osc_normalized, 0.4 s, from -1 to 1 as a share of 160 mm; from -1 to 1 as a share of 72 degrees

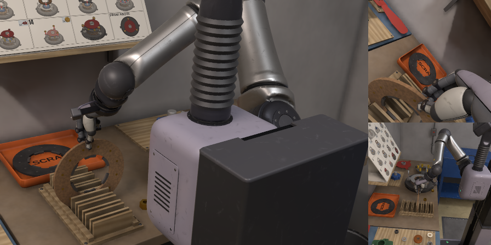R 419 21 172, 1 0 -100, 100 -2 1, 0, tips 13 34 104, 20 45 106, 5 46 105, -8 34 50. Base. Camera -454 466 676, 71 -57 -41, -60 -80 8

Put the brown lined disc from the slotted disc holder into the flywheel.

[0.000, -0.001, 0.219, 0.000, 0.000, 0.000, 1.00, 0.000, 0.000, 0.000, 0.000, 0.000, 0.000, 0.000, 0.000, 0.000, 0.000, 0.003, -0.006, 0.000, 0.000, 0.000]
